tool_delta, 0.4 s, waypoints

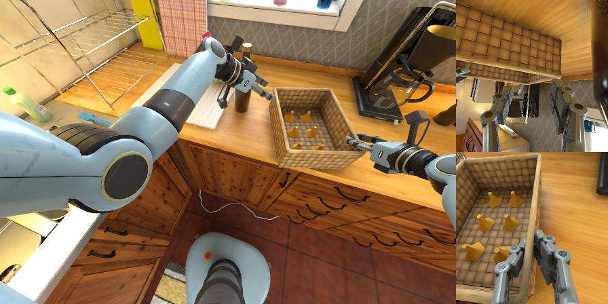R 393 386 298, -11 57 81, 99 8 8, 5. L 132 318 446, 77 58 26, -35 5 94, 56. Camera 464, 0 84 54, 100 0 0

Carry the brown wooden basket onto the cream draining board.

R501505501518498484495 L499499500
